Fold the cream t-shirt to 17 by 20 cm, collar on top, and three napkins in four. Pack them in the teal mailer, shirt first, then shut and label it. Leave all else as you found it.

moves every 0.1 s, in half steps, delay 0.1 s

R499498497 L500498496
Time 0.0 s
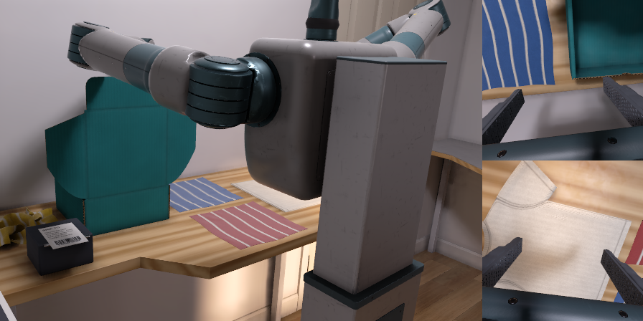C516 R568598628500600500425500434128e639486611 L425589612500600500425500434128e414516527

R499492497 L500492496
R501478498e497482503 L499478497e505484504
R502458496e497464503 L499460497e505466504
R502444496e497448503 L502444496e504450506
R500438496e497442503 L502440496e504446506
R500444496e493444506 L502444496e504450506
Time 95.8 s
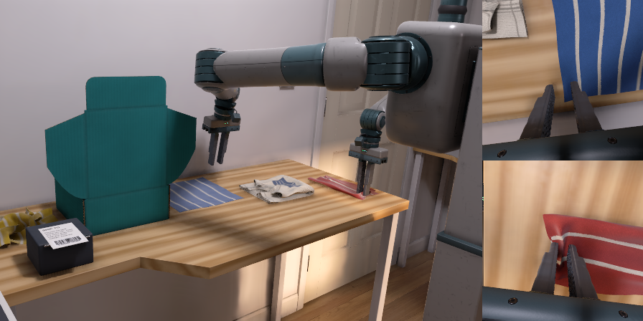C516 R616637642500600500434500576016e675536692 L483618649489598513422499438027e484528559

hold
R498504504502500501497
hold
R497504503502500501495
R497504503502500501495
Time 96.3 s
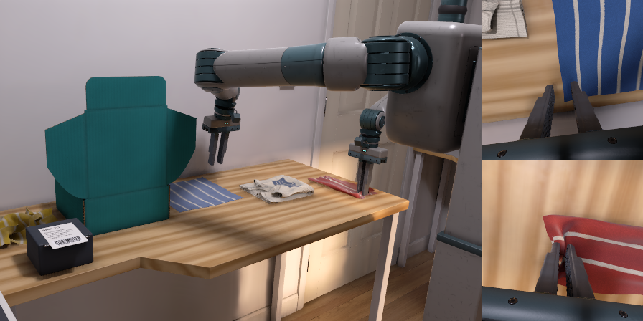C516 R615637642500600500434500576011e675535692 L483618649489598513422499438027e484528559

R497504503
hold
hold
hold
R497488503496500498500
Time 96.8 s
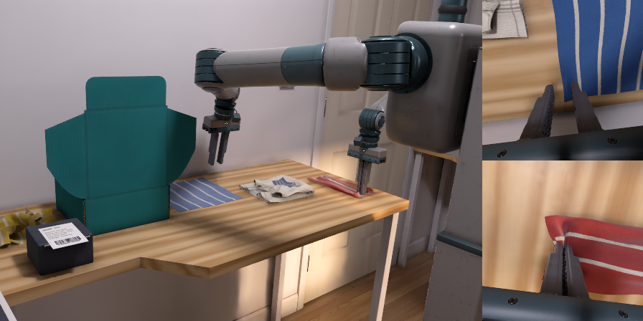C516 R615637643500600500434500575003e674535692 L483618649489598513422499438027e484528559

R493470506494500495500e492466508
R488454512491500491495
R483444519488500488500
R476444524486500487500
R471448531486500487500
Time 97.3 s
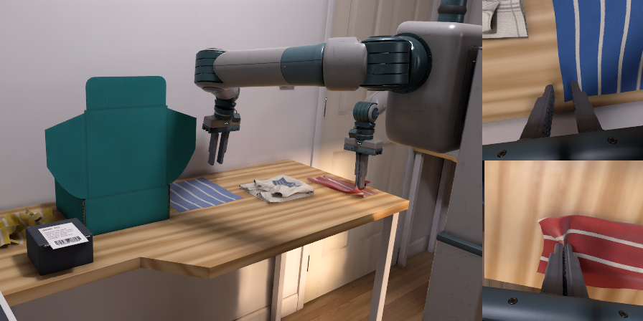C516 R613630645505600495435507575002e673530693 L483618650489598513422499438027e484528559

R467454535487500490500
R464460541487500490500
R462468542487500490500
R461474544488500488500
R460482546488500488500e456490500
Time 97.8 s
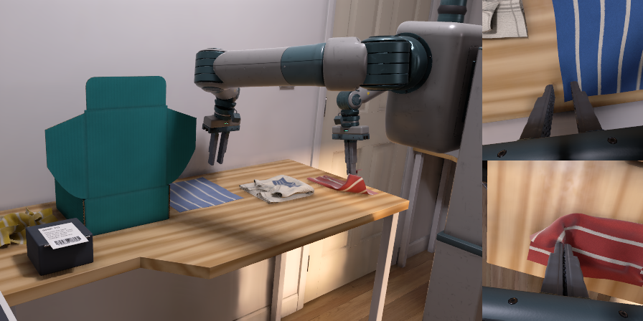C516 R606622653513598485436520574002e669522694 L483618649489598513422499438027e484528559

R457488547488500488500e448494499
R456496548487500490500e451502498
R457504547487500490500e447508496
R460512546487500490500
R463520545488500488500
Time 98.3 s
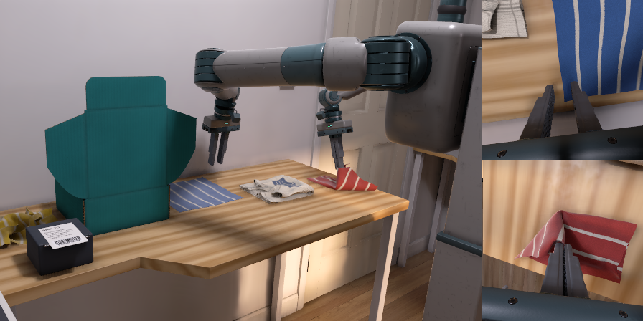C516 R597621663521595476438532572002e660521694 L483618649489598513422499438027e484528559

R463528543488500488500
R466536537488500488500
R470544533488500488500
R474548528487500490500
R482544520489500491500
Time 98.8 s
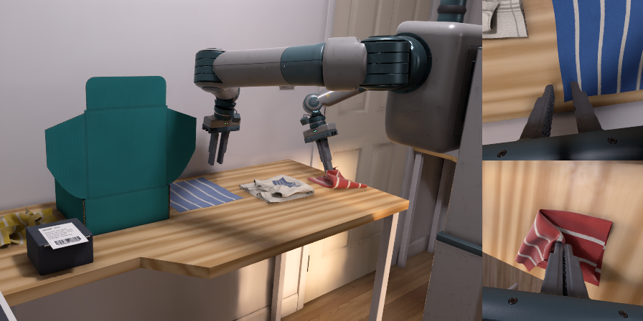C516 R590628672529590467441544568002e648528692 L483619649489598513422499438027e484528559

R491536511492500492500
R496522505
R500510500
R500502500500500500500
hold
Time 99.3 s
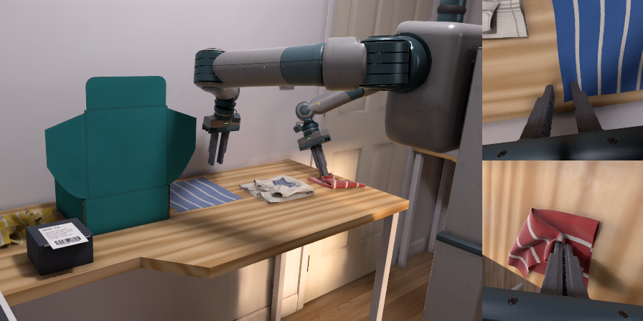C516 R588634674532587463443549566002e641534689 L483618649489598513422499438027e484528559

R501498498
hold
R503490497502500501500
R507478494505500504500
R512462488508500506500
R518452480511500509500
R524448471512500512500
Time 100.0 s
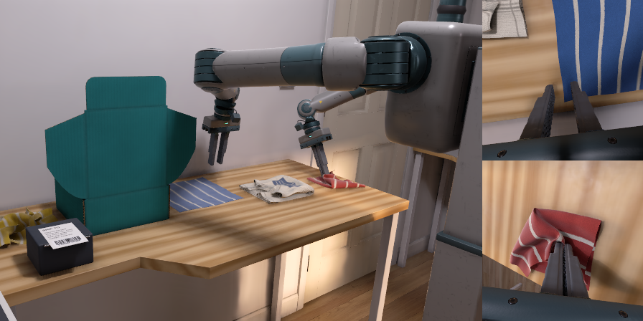C516 R588632673531588464442547567002e643532690 L483619649489598513422499438027e484528559

R529448465512500512500
R534454458512500512500
R538462454512500512500e552464510
R540470450512500512500e547468508
R543476449512500512500
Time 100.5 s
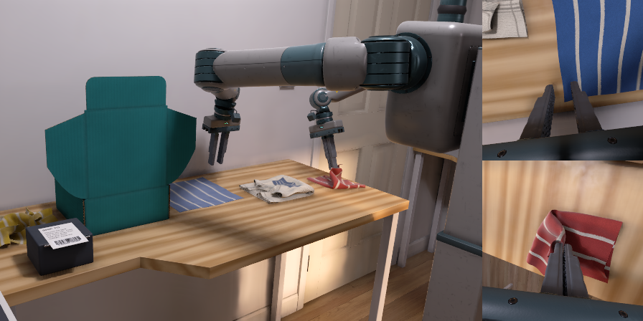C516 R594622667523594473439535571002e656523694 L483618649489598513422499438027e484528559

R545484448511500509500
R546494446511500509500
R544502445511500509500
R545510448513500510500
R543518447513500510500
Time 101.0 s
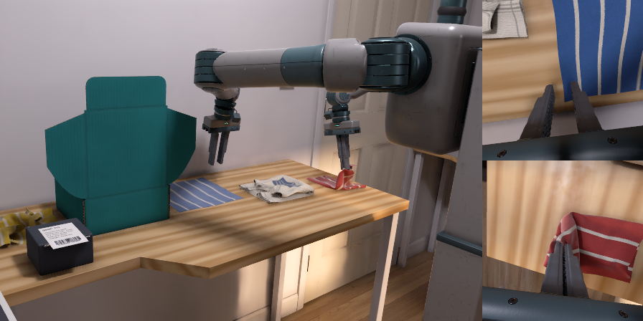C516 R603620657516597482436524573002e665519694 L483618649489598513422499438027e484528559

R542524451512500512500
R539532452512500512500
R537538455512500512500e517530497
R534546458514500513500e511536496
R529550465514500513500
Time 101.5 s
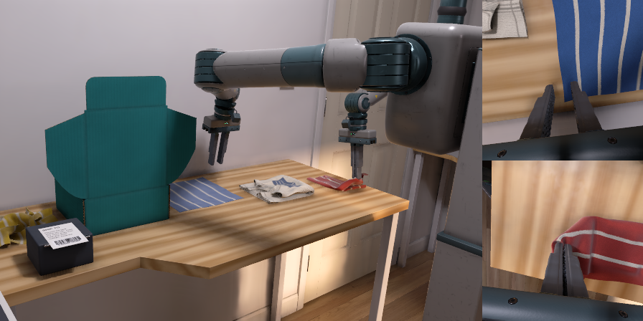C516 R611626647508599491435512575002e671524694 L483618649489598513422499438027e484528559

R524552471512500512500
R516544479511500509500
R508530486508500508500
R503516493
hold
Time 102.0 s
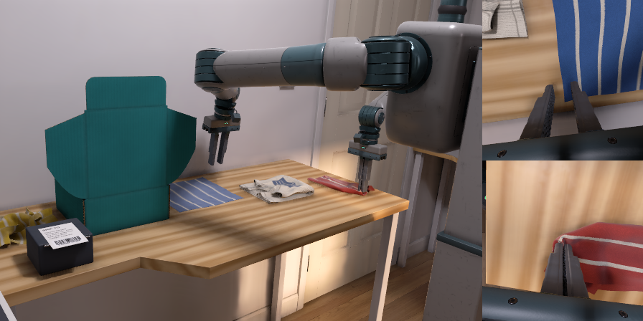C516 R616635642501600499434501575002e673532693 L483618649489598513422499438027e484528559

R501500498502500501500
hold
hold
R503498493500500500510
R507498490500500500518
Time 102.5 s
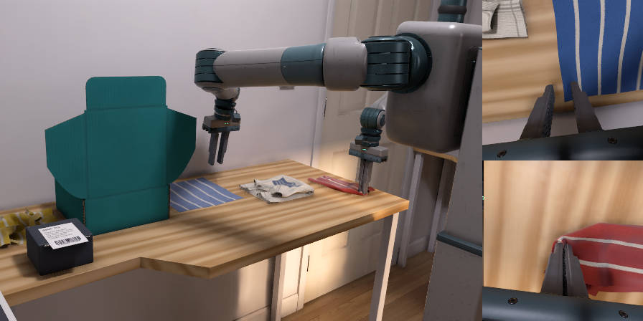C516 R616636642500600500434500575002e673533693 L483618649489598513422499438027e484528559

R508496486
R510496487500500500510
R510494487
R510494487 L502498496500500500503
R507490490500498500500 L505494494501492498500
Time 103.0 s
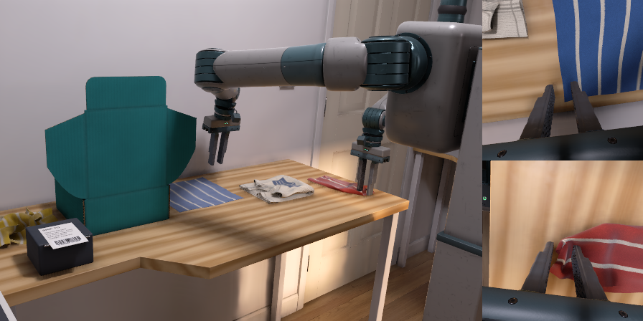C516 R617635640500600500434500575030e674534693 L483618649489598513422499438027e484528559

R505488494500496500500 L509490489502480496500
R501482498500494500500 L516484483501468494500
R500478500500492500500 L521480479501460494500
R497474503500490500500 L527478475499456493500
R496474505502490501500e493470506 L529478474501454492500
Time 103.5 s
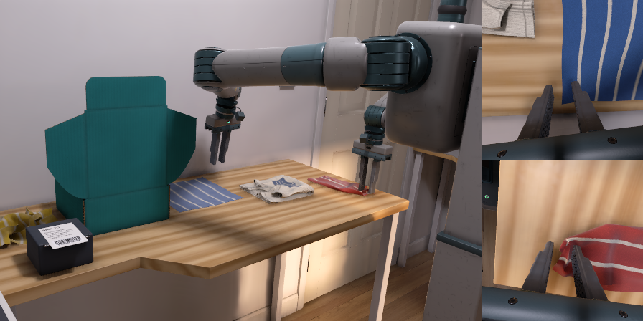C516 R618633639500600500432500574030e674532693 L485617647489599512432501427030e483527557

R495474506502490501500e492474503 L532478473500452491500
R495476506500490500500e490472502 L532480473500452491500
R492478508501490498500e494480504 L535482472500452491500
R491478509500490500500e495478502 L537482471500452491500e495490491
R491480511500490500500 L540482470501452492500
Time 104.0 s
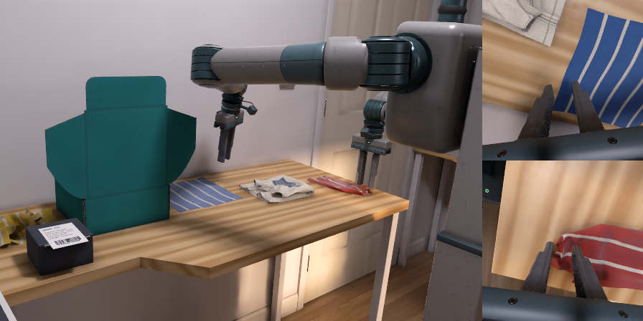C516 R617628641500600500427500568030e674527694 L491613642491599509460505409030e482525555

R491480511500490500500 L542482469501452492500
R492482512500486500500 L542484469501452494500
R492484514500482500500 L544484471501452494500
R491486516500476500500 L545486474501452494500
R489486519500472500500 L546486475501452494500
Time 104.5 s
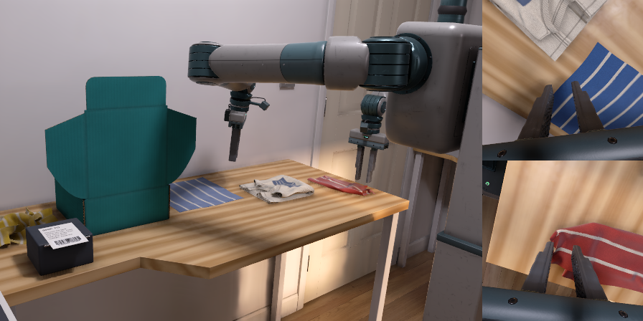C516 R615625644500600500421500562030e674523694 L499610637494600507493507400030e480523552

R486486522500470500500 L550486476500452496500
R487486525501470498500 L554486476500452496500
R484486530501470498500 L559486476502452496500
R483486532500470500500 L562488475502452496500
R480488535500468500500e495472502 L565488477502452496500
